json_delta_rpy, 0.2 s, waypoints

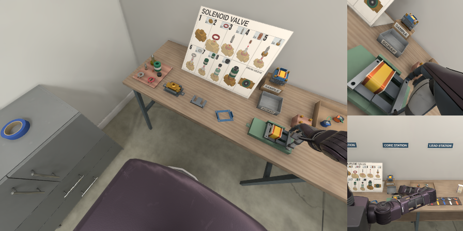R 499 -261 744, 0 -1 -100, 100 -2 0, 47, tips 13 -1 104, 13 79 106, 5 38 52, -9 35 47, -18 35 43. Base. Camera 107 33 1236, 42 26 -87, 53 -85 0

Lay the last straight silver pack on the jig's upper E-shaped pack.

{"arm": {"position": {"x": -0.1, "y": 0.0, "z": 0.2}, "grip": 0.68, "thumb": {"thumb_x": 0.3, "thumb_y": -5.0, "thumb_z": -0.1}, "index": {"index_x": -0.1, "index_y": 5.1, "index_z": -0.1}, "middle": {"middle_x": 0.0, "middle_y": 0.0, "middle_z": 1.0}, "ring": {"ring_x": -0.3, "ring_y": -0.6, "ring_z": 0.8}, "little": {"little_x": 0.6, "little_y": -1.0, "little_z": 0.7}}, "base": {"forward": 0.1, "left": 0.0, "turn_left": 0.0}}
